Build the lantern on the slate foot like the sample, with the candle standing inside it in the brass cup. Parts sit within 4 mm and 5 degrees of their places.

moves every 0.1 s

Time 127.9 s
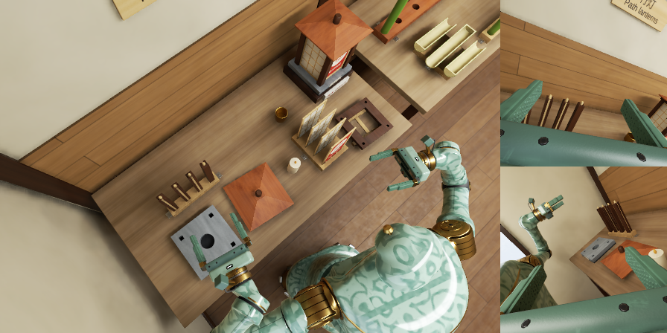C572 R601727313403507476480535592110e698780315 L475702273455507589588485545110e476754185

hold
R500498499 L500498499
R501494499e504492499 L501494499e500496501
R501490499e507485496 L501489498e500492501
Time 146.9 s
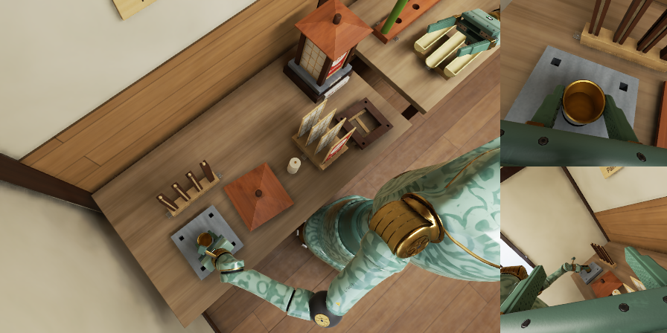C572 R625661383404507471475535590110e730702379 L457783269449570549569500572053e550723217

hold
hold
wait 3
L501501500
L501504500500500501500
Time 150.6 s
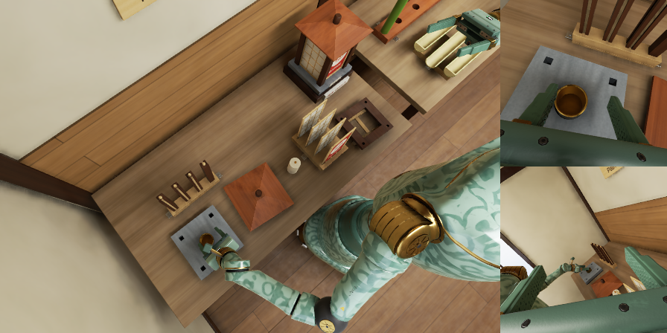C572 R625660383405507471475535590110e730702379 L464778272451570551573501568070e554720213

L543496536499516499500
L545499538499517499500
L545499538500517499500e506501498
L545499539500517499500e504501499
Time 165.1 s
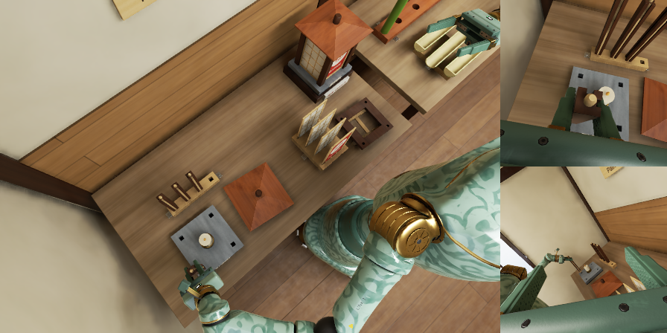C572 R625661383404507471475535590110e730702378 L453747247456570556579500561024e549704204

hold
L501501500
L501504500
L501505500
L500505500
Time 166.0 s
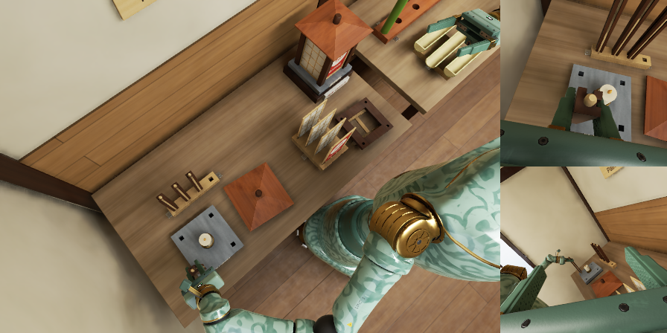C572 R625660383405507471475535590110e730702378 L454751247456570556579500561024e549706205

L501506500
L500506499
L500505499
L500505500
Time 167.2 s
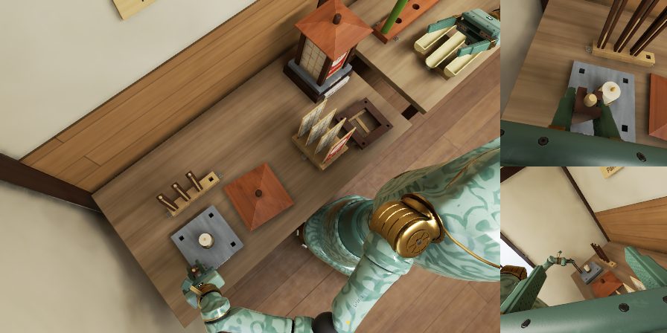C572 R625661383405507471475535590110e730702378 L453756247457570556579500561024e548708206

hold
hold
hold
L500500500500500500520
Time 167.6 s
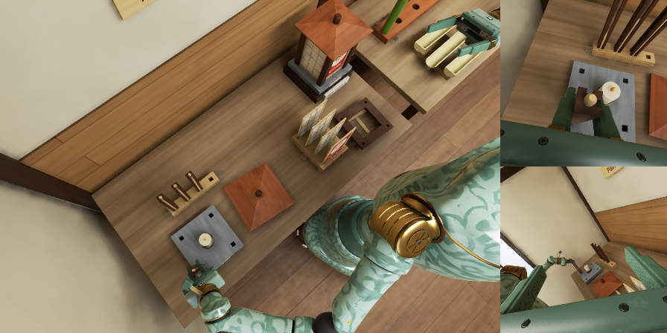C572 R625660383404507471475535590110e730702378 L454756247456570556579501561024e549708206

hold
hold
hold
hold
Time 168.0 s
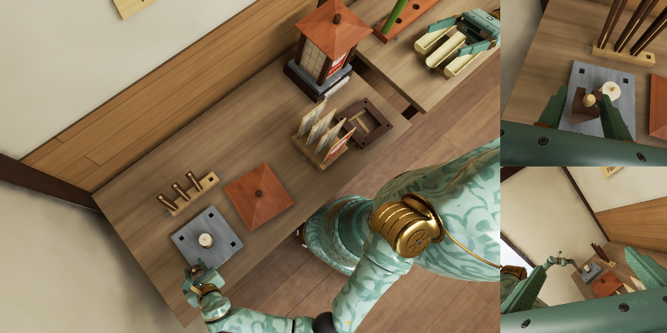C572 R625660383404507471475535590110e730702378 L454756247456570556579501561044e549708206

L501493499
L501484498
L502471497
L502460498e501485491
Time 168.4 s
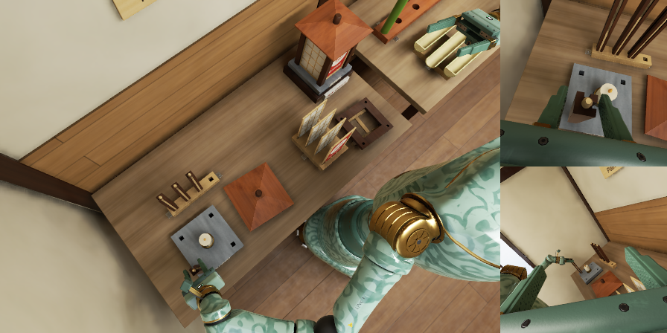C572 R625661383405507471475535590110e730702378 L454749246456570556579501561044e549705204

L495459506e493491499
L483466518501500500500e481493507
L473480529e471493514
L467492536501500500500
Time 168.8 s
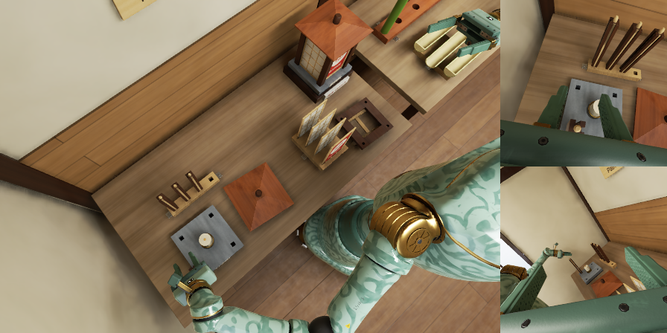C572 R625661383404507471475535590110e730702378 L448735253456570557579500561044e542701206

L468499540501499501500
L473501543501499501500
L482503546501499501500
L493505549501499501500
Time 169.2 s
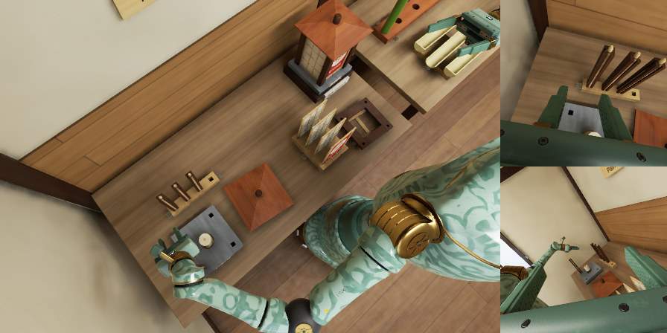C572 R625660383404507471475535590110e730702378 L437735272456569557579499562044e529699217

L504508550501499501500
L512509550501500501500
L516509547501500501500
L517508544501500501500
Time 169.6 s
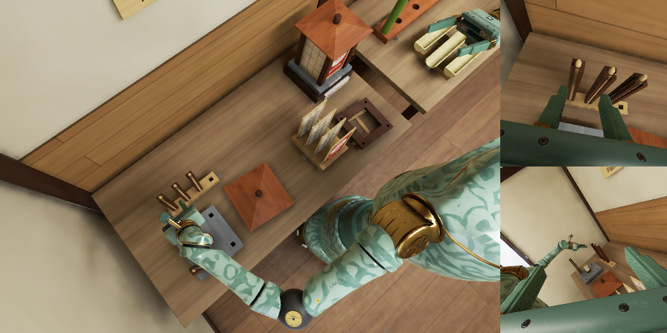C572 R625661383404507471475535590110e730702378 L440739293454568557578500562044e526700222

L513510532501500501500
L507512518
L504510507501500500500e502509504
hold
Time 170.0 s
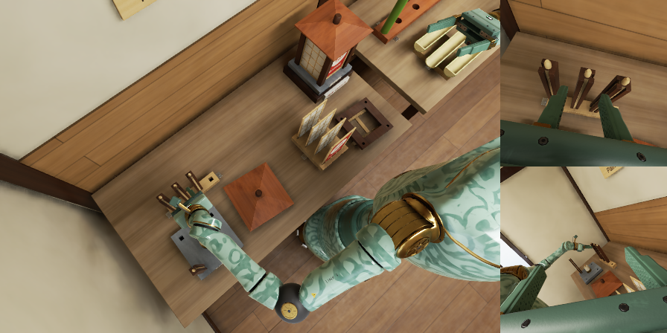C572 R625661383405507471475535590110e730702378 L444743302453567558578500563044e525703224

hold
L500499500
hold
L497503503
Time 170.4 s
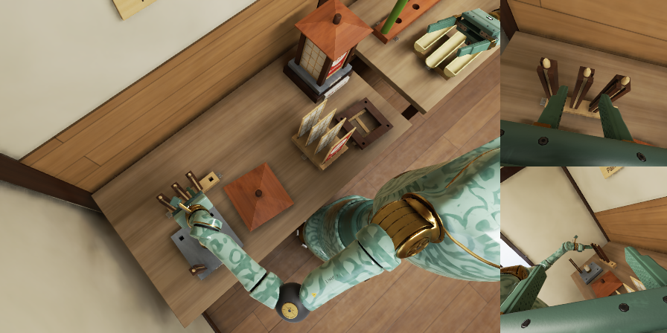C572 R625660383405507471475535590110e730702378 L444744303454567558578500563044e526703224

L494509507
L491513511
L489515514
L488516514
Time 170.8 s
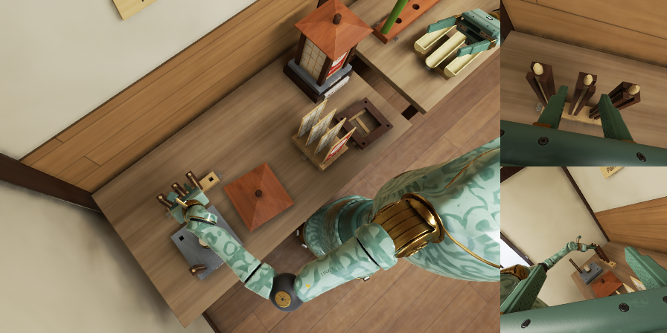C572 R625661383404507471475535590110e730702378 L440750308454567558578499563044e522704230

L488516514
L489514513500500501500
L492511510
L496507506
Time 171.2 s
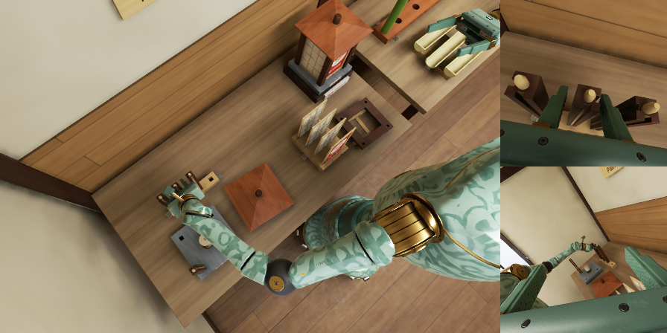C572 R625661383404507471475535590110e730702378 L436756313453567558578500563044e520707239

hold
hold
L500499500500500500460
L500499500500500500460
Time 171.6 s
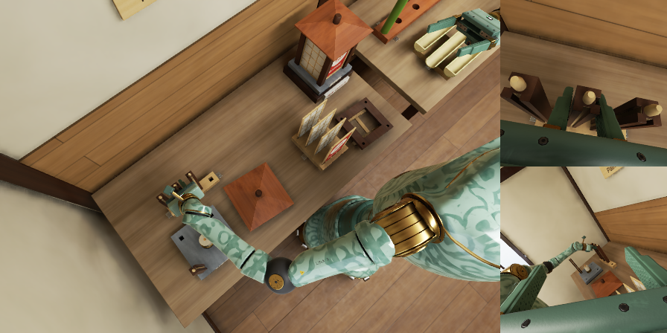C572 R625660383404507471475535590110e730702378 L436756313453567558578500563023e520708240

L500499500500500500470
hold
hold
L500493499
L500484499
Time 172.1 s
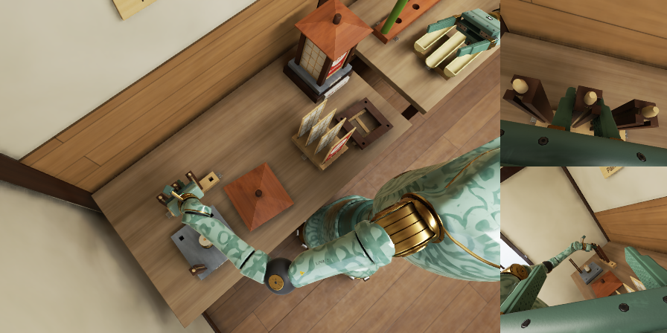C572 R625661383405507471475535590110e730702378 L435754313453566558578500563023e519707240

L503481495
L507482491
L516486480
L525491468500501500500e521499463
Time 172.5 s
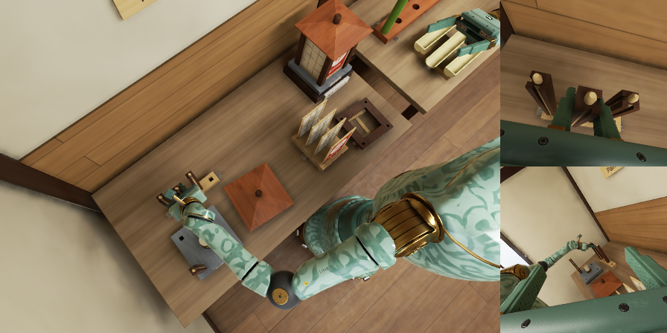C572 R624661384405507471475535590110e730702378 L440747307453567558578500563024e521702232

L525494457e527505463
L517494451500501500500e528505467
L499496451
L481498454
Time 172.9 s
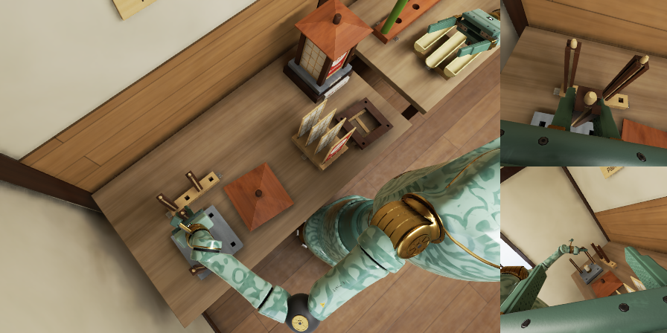C572 R625660383405507471475535590110e730702379 L444745287454566559579500561023e531704218

L471500461
L470500468500500500500
L478503478
L489506488
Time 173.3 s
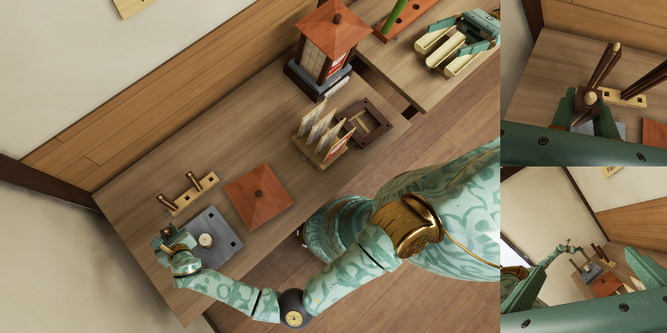C572 R624661383404507471475535590110e730702379 L432746275454566559579500561023e527702221

L496506495
hold
hold
hold
L500501500500501500500
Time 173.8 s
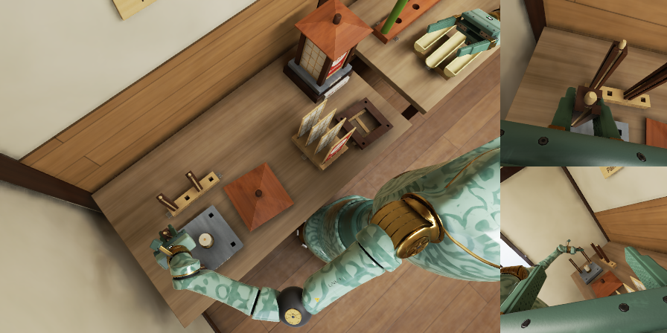C572 R625661383405507471475535590110e730702379 L432747274454566559579500561023e526702222

L500503500
L501505500500501499500
L501506500
L500505500
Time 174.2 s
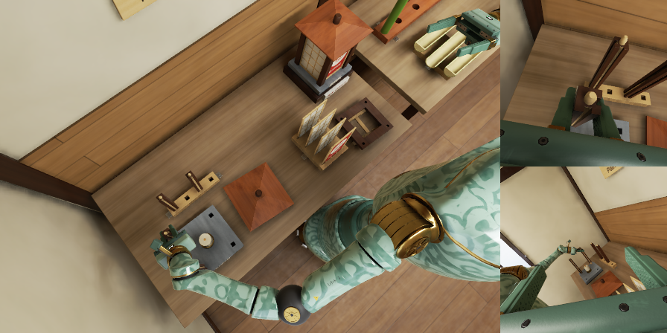C572 R625661383405507471475535590110e730702379 L432749274456567560580499560023e526702223

L500505499
L501505500
L501505500
L500505500
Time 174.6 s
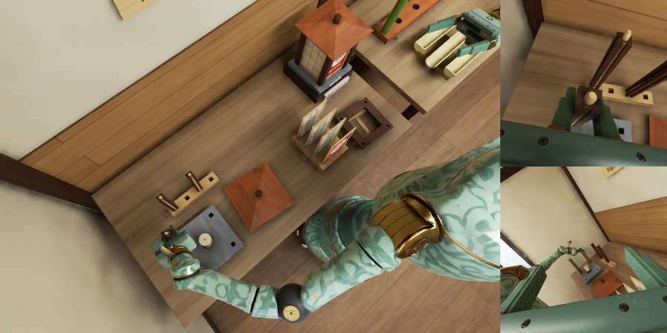C572 R625661383405507471475535590110e730702379 L432751274455567560580500560023e526703224

L500505499
L501505500
L501505500
L500505500
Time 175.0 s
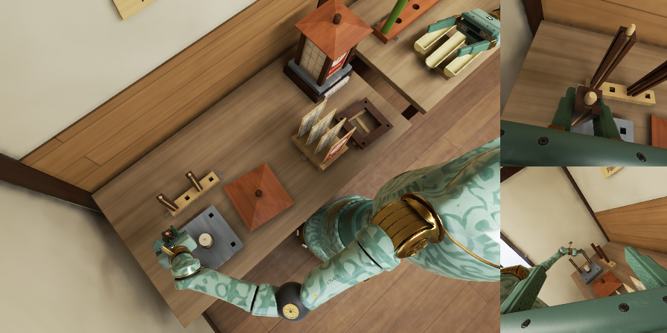C572 R625661383405507471475535590110e730702379 L432754274455567560580500560023e526705225

L500505500
L500505500
L501503500
hold
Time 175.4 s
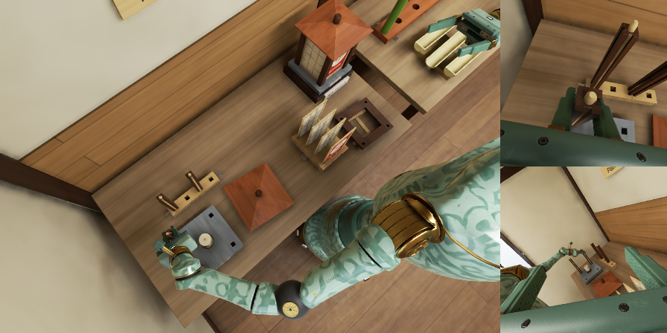C572 R625660383404507471475535590110e730702379 L432755274455567560580500560023e526705226

hold
L499500500500500500500
hold
hold
hold
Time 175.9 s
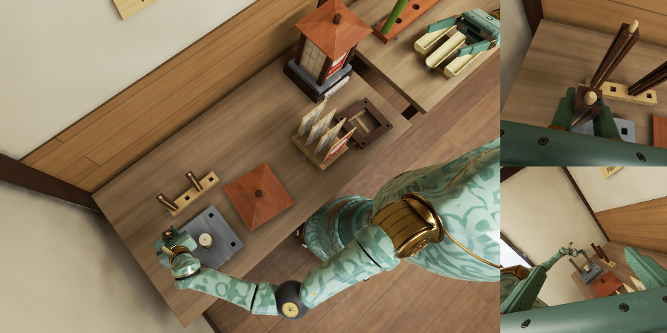C572 R625661383404507471475535590110e730702379 L432755275455567560580500560023e526705226

L500500500500500500500
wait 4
L500500500500500500520
hold
hold
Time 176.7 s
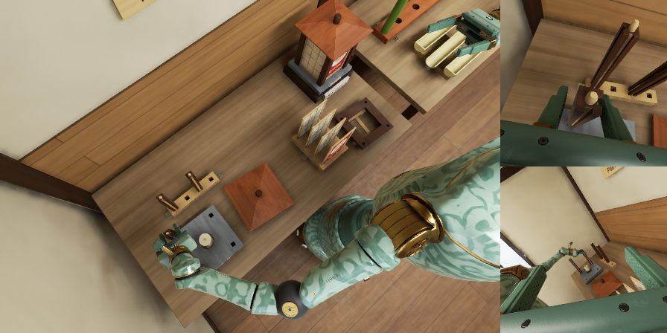C572 R625661383405507471475535590110e730702379 L432755275455567559580500560043e526705226

hold
L501495499
L502488498
L502478497
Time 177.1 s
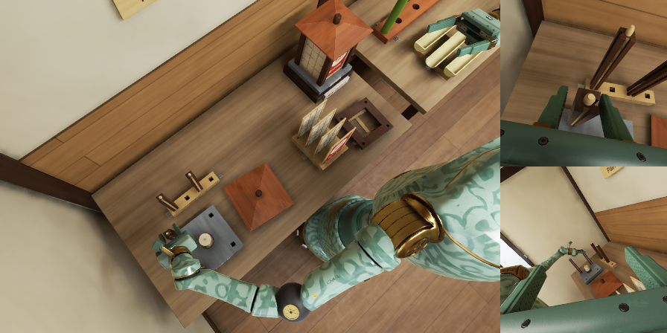C572 R625661383405507471475535590110e730702379 L432752274455567559580500560043e526704224

L502464497
L503455498
L504452501
L509463511
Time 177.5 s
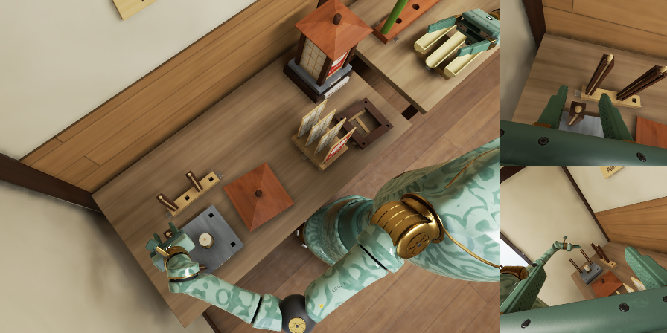C572 R625660383405507471475535590110e730702379 L434733274455567559580500560043e527696218

L516486528499499499500
L522504541
L524510545499499499500
L525511545499499499500
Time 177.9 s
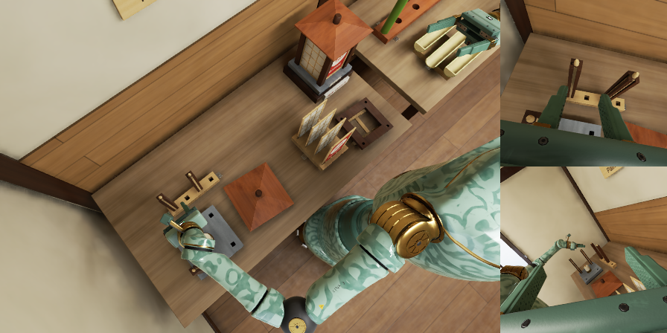C572 R625661383405507471475535590110e730702379 L444735291455569557579500562043e527695217

L525511545499499499500e494502508
L524511543499499499500
L522511540499499499500
L518512532
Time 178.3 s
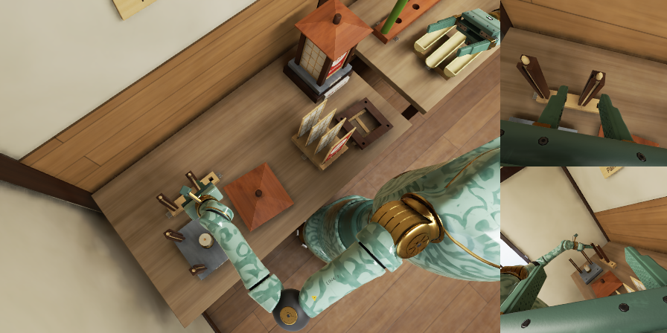C572 R625661383404507471475535590110e730702379 L454740309455571555578501563043e524695221

L510514518500500499500
L504512506
L502506501
hold
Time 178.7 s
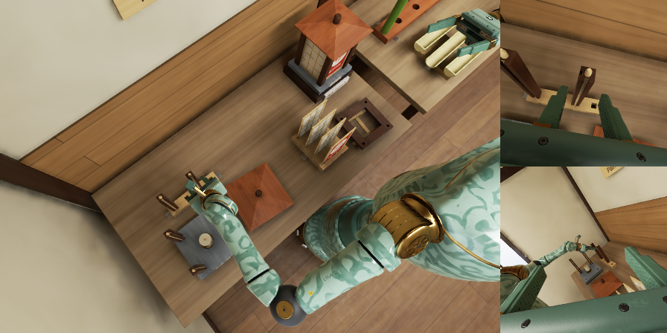C572 R625660383405507471475535590110e730702379 L456744312456571555578500563043e522696224

hold
hold
L496506504
L492511509
L490513512
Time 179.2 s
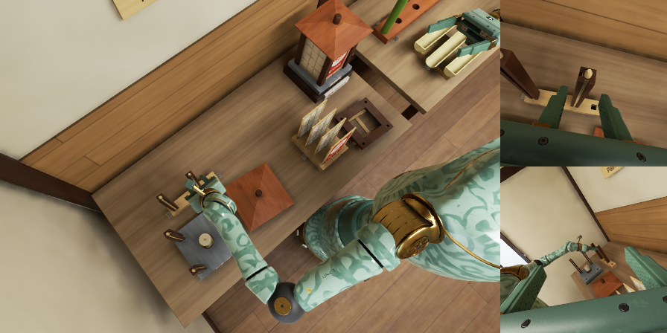C572 R625660383404507471475535590110e730702379 L454746314456571555578500563043e520695226

L489515513
L489516513
L489516513
L491514511
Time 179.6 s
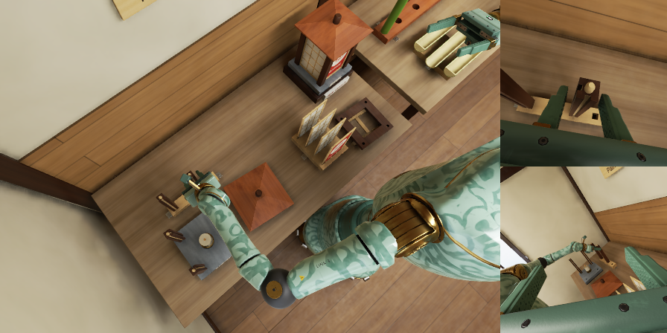C572 R625661383404507471475535590110e730702379 L449754320456571555578500563043e517697234

L493510509
L496505505
hold
hold
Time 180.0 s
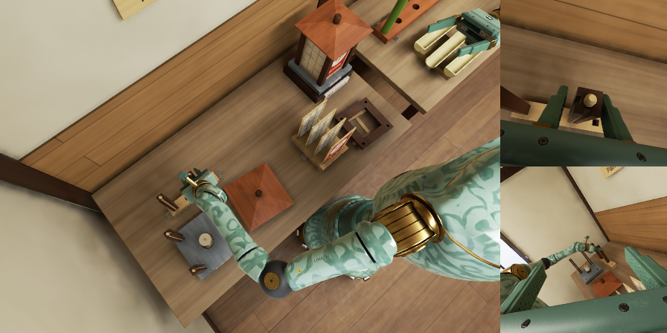C572 R625661383404507471475535590110e730702379 L447757323456571555578500563043e516700238

L500499500501500500460
L500499500501500500460
L501500499500500500467
hold
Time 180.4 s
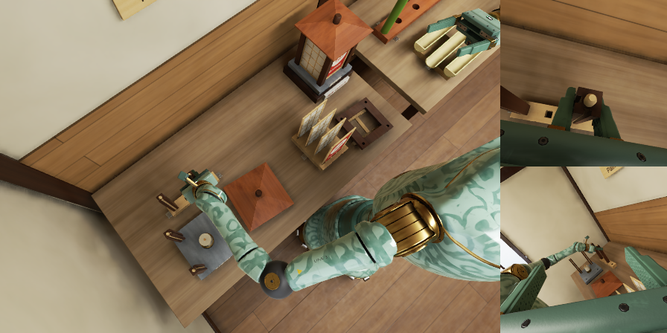C572 R625661383404507471475535590110e730702379 L447756323456570555578499563023e517700238

L500498500
L500492500
L500484499
L502481496
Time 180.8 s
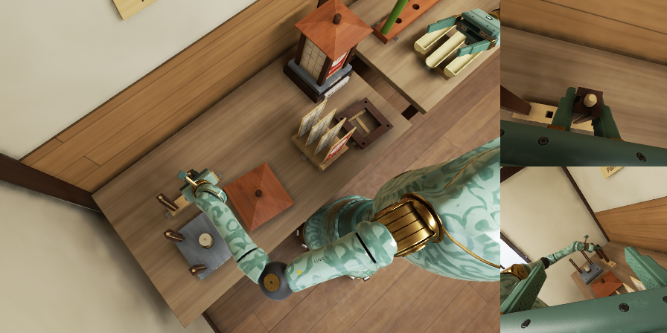C572 R624661383405507471475535590110e730702379 L447753322456571555578500563024e516698237

L504481492
L511488481e509494478
L516493469500501500500e519505469
L519495460
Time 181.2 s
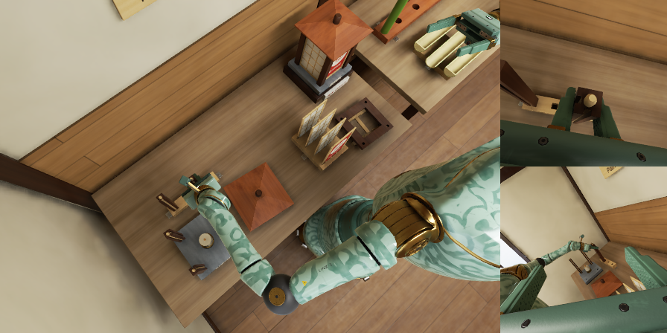C572 R625661384405507471475535590110e730702379 L451748315456571556578499562023e519695228

L520495457500501500500
L518496461500501500500
L514497468
L509502479
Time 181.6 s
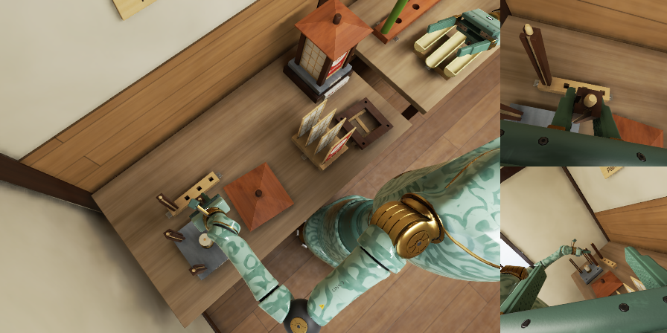C572 R625660383405507471475535590110e730702379 L459746298457570556579500561023e531698214

L505506489
L502505496
hold
hold
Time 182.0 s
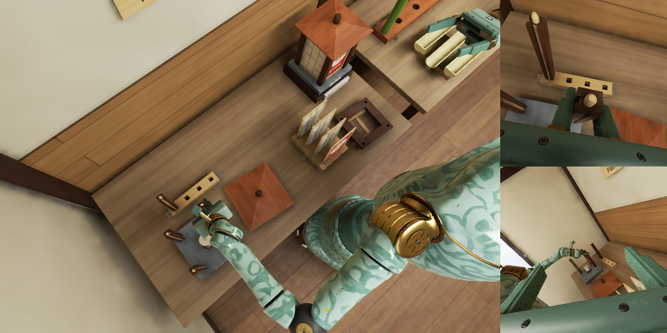C572 R625661383405507471475535590110e730702379 L460747295457571556579500561023e533700213

L500500500
hold
L500502500500501500500
L501504501
L501505501500501500500
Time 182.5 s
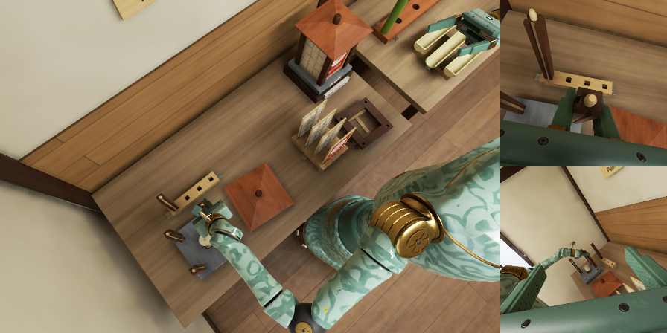C572 R625661383405507471475535590110e730702379 L460749296457571556580499561023e533700213

L500505500
L500505500
L501505500
L501505500
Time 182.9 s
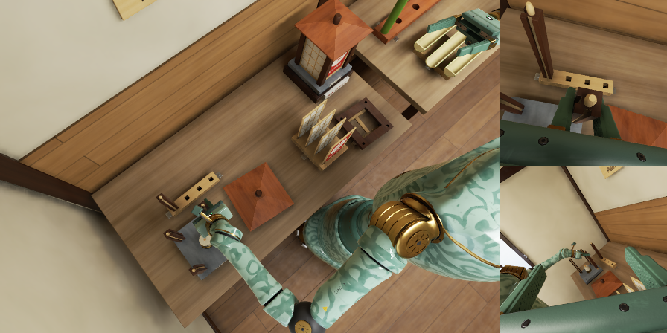C572 R625661383405507471475535590110e730702379 L460751296457571557580500560023e533701213

L500505500
L500505500
L500505500
L501505500
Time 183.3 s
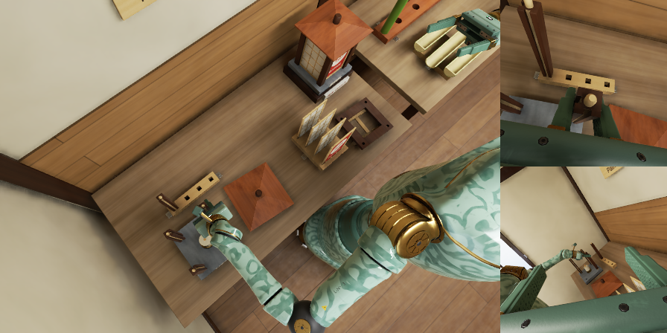C572 R625661383405507471475535590110e730702379 L460754296458571557580500560023e533701214

L501505500
L501505500
L500505500
L500505499
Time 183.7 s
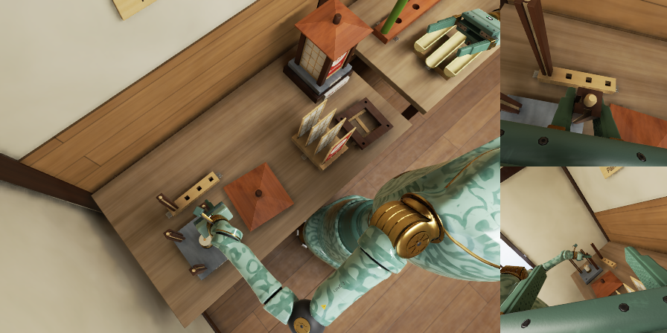C572 R625660383405507471475535590110e730702379 L460756296457571557580500560024e533702214

L501504499
hold
L499500500
L500500500
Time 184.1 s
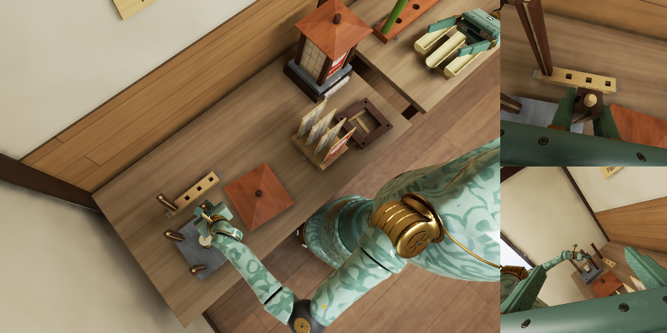C572 R625661383404507471475535590110e730702379 L460756296458571557580500560023e533703215

L500500500
hold
hold
hold
L501500500500500500520
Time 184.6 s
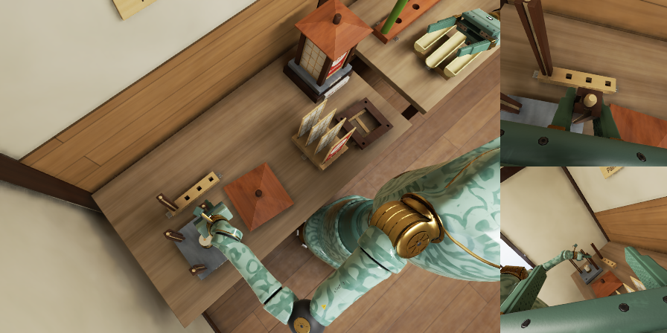C572 R625661383405507471475535590110e730702379 L460756296457571557580500560023e533702215

hold
hold
hold
L500499499
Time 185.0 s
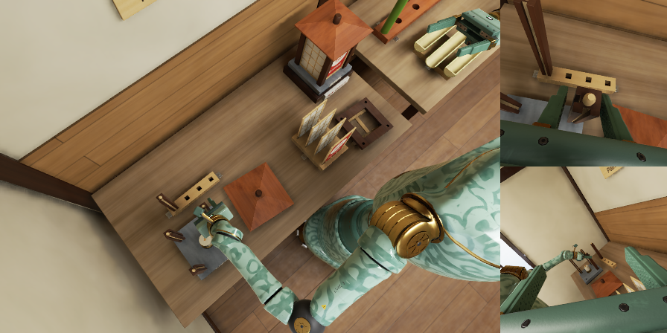C572 R625661383405507471475535590110e730702379 L460756296457571557580500560043e534703214

L503493495
L508486489
L514477482
L519469478e525500481
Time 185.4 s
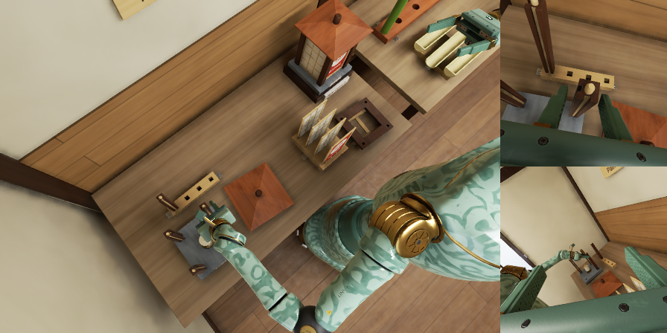C572 R625661383405507471475535590110e730702379 L463750291457571557580500560043e538701210

L519463490e522509489
L517461506e508505497
L516462522
L518466532
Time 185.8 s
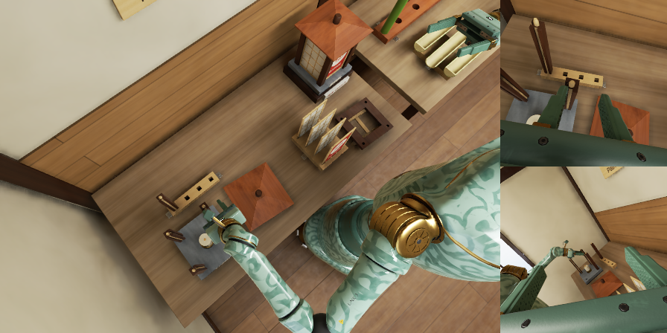C572 R625661383404507471475535590110e730702379 L471734292457571556580500560043e542702207

L518480534
L517496530
L510508519
L504514507
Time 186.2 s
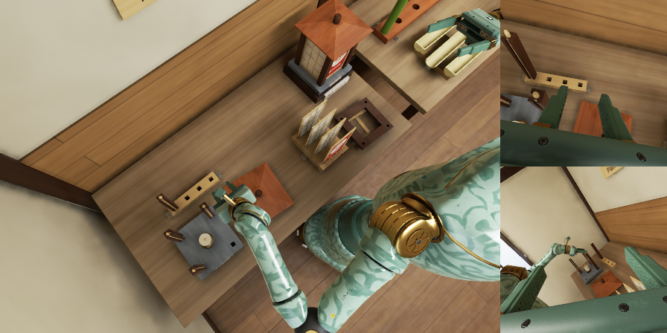C572 R625661383404507471475535590110e730702379 L478731304457571556580500560043e537701210

L501510501
hold
hold
hold
B499501500
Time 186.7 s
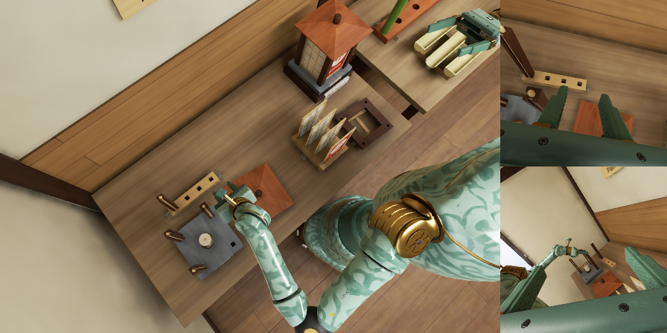C572 R625661383404507471475535590110e730702379 L478733305457571557580500560043e537702211

B497504500
L500500499 B494510500
B491515500
B487520500
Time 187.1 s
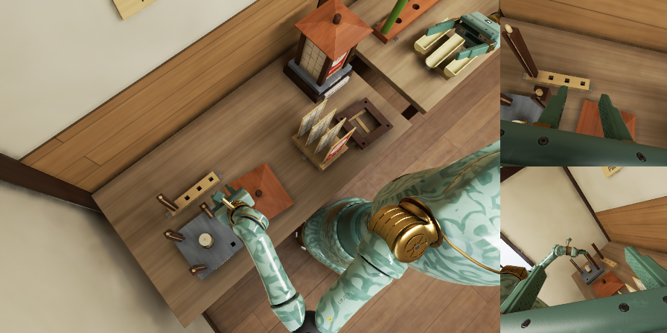C572 R623661380404507471475535590110e727702375 L476733301457571556580500560043e535702207

B484525500
B482529500
B480531499
B478533499
